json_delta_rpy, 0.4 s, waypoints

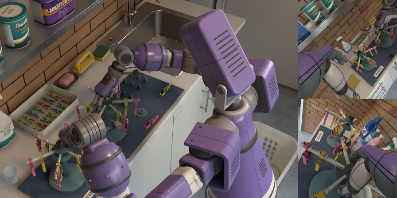R 528 -42 179, 0 0 -100, 36 93 0, 65, tips 15 7 125, 24 87 125, 6 87 125, -10 40 63. L 329 399 449, 0 0 -100, -92 39 0, 90, tips 15 6 124, 23 -99 125, 6 -99 125, -10 -40 66. Base. Camera -263 1072 1477, 35 -65 -68, -88 -48 1

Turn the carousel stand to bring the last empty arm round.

{"right": {"position": {"x": -0.4, "y": 0.6, "z": 7.6}, "rotation": {"roll": 0.1, "pitch": -0.2, "yaw": -14.6}, "grip": 0.53, "thumb": {"thumb_x": 3.5, "thumb_y": 48.3, "thumb_z": -13.1}, "index": {"index_x": -2.3, "index_y": -25.7, "index_z": -4.1}, "middle": {"middle_x": -1.0, "middle_y": -25.0, "middle_z": -6.0}, "ring": {"ring_x": 0.0, "ring_y": 0.2, "ring_z": -4.2}}, "left": {"position": {"x": -0.5, "y": 0.2, "z": 0.3}, "thumb": {"thumb_x": 0.0, "thumb_y": -0.1, "thumb_z": 0.0}, "index": {"index_x": 0.0, "index_y": 0.4, "index_z": 0.4}, "middle": {"middle_x": -0.1, "middle_y": -0.3, "middle_z": 0.7}, "ring": {"ring_x": 0.0, "ring_y": -0.1, "ring_z": 0.3}}, "base": {"forward": 0.1, "left": -0.1, "turn_left": 0.0}}
